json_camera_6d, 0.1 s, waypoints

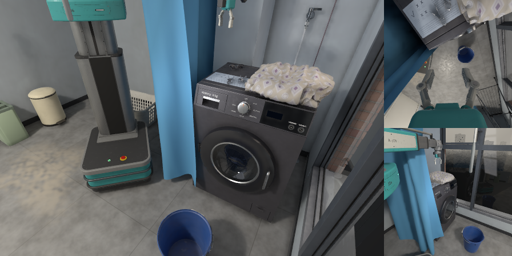R 148 -456 900, -1 82 57, 56 47 -68, 53. Camera 1292, 1 -82 -57
{"arm": {"position": [0.148, -0.456, 0.900], "rotation": [0.829, -0.314, 0.464, 0.560, 0.475, -0.679], "gripper": 0.053}}

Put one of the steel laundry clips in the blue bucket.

{"arm": {"position": [0.165, -0.470, 0.920], "rotation": [0.734, -0.382, 0.561, 0.679, 0.421, -0.601], "gripper": 0.053}}
